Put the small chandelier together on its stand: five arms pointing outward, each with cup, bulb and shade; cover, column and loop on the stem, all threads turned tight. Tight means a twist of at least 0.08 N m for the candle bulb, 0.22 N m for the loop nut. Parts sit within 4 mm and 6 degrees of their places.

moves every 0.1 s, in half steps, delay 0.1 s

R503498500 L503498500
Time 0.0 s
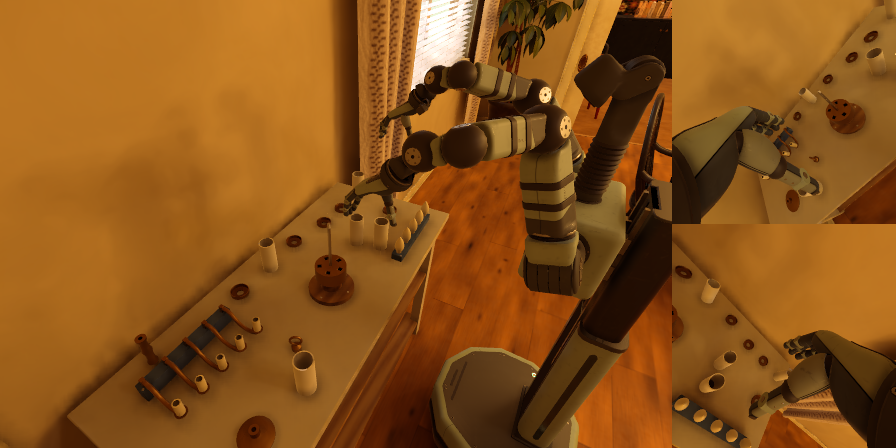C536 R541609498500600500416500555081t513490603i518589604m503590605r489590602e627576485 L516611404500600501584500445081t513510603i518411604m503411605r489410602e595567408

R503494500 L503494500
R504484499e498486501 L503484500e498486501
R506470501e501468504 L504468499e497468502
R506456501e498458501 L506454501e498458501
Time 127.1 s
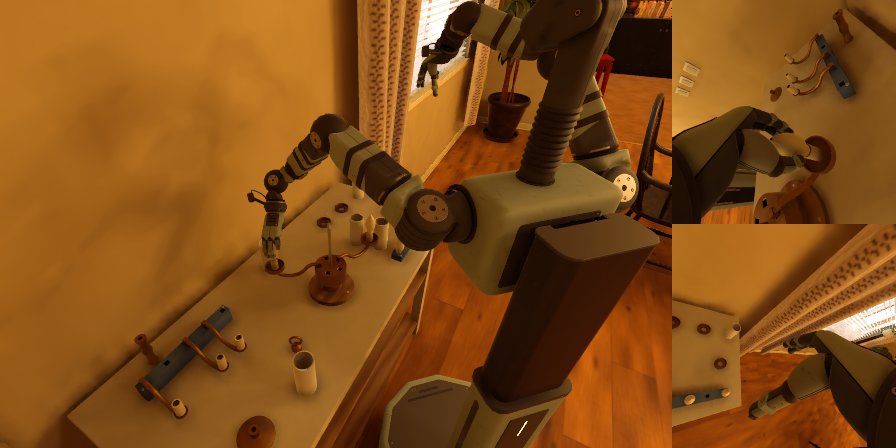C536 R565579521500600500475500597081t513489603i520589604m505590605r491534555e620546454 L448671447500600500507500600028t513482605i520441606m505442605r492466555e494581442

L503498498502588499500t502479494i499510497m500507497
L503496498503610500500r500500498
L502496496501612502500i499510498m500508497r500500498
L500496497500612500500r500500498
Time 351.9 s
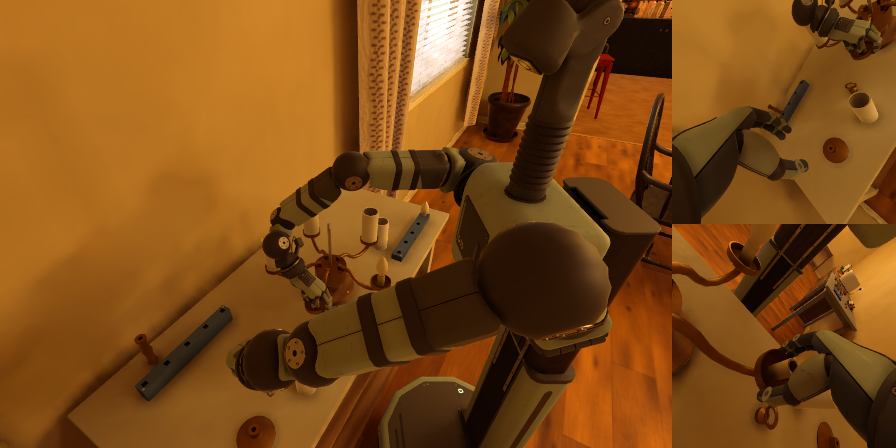C536 R481686408500600503586501449054t512506605i520572605m505572605r492536547e507599431 L464639329501600500569499428042t513488604i520434606m505433606r492466555e539553299

R504494502
R504486502i500501500m500501500
R505474504500502500500t500499500i500501500m500501500
R513456510500508500500t500498500i500503500m500503500
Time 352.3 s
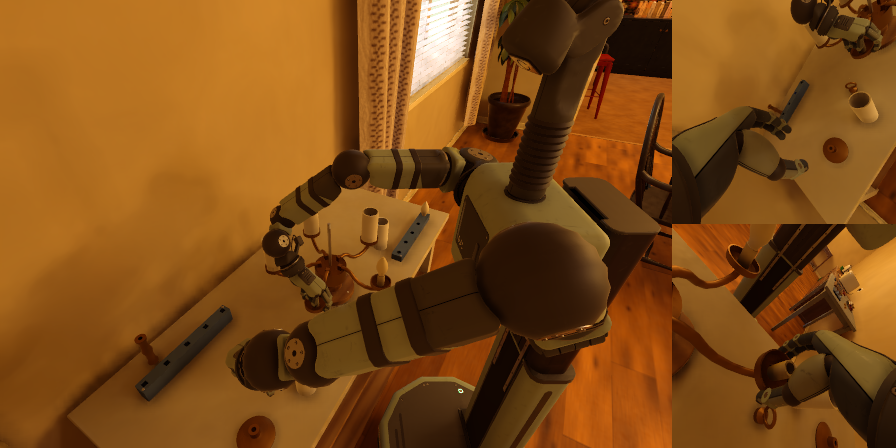C536 R481684408500600503586501449058t512504605i520573605m505574605r492536547e507598431 L464639329501600500569499428042t513488604i520434606m505433606r492466555e539553299

R523444520500518500500t500494500i500507500m500507500r500499502
R538430537500532500500m500506500r500499504e524406505
R554424552500546500500t501498500m500503500r500499505e536388515
R567424570500558500500r500499505
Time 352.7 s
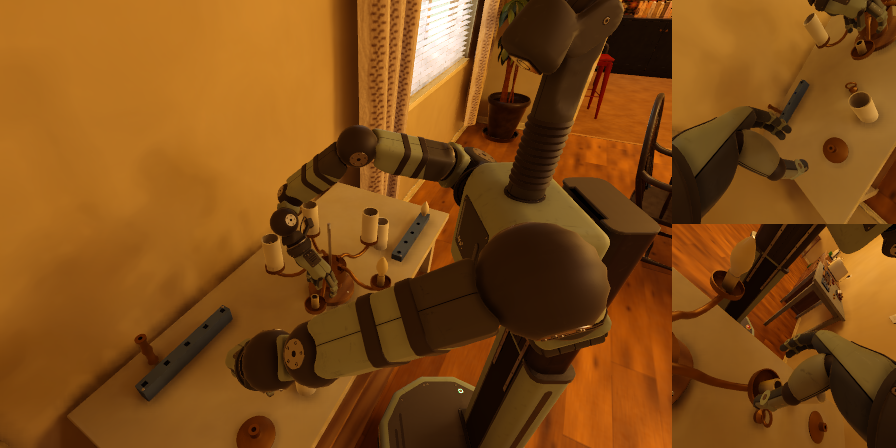C536 R487672414500600503575502434069t512498605i520580605m505580605r492535550e510583430 L464639328501600500569499428042t513488604i520434606m505433606r492466555e539553299

R577428580499566498500r500499504
R582430583499572498500
R582432583499572498500
R579438586499572498500t500499500r500500501
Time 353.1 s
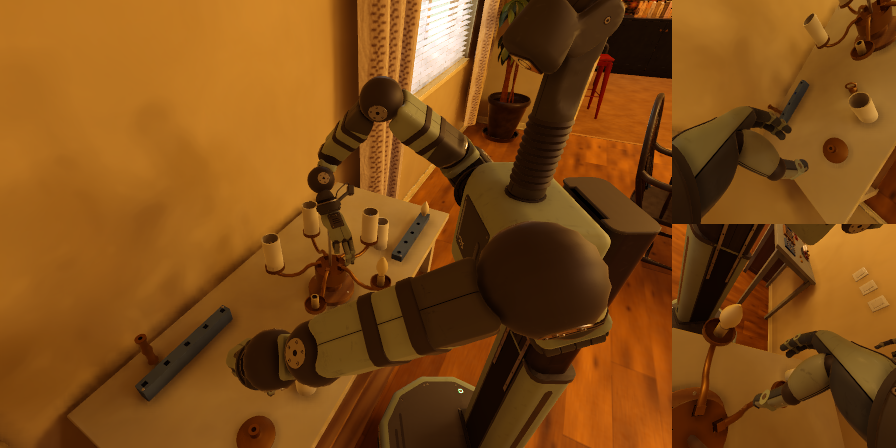C536 R502657430501600502535502406069t513499605i520580605m505580605r492533555e522560436 L464639329501600500569499428042t513488604i520434606m505433606r492466555e539553299

R577446590499572498500e565442544
R573460595499572498500e556458545
R569472603500572500500
R562486613502572499500
